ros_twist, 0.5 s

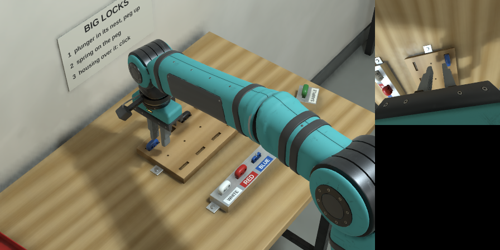R 716 138 70, -1 0 -100, 92 40 -1, 24. Camera -210 479 1141, 63 -28 -72, -43 -90 -3

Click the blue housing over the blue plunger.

twist: {linear: {x: 0.018, y: 0.008, z: -0.055}, angular: {x: 0.00, y: 0.00, z: 0.00}}
gripper: {position: 0.024}
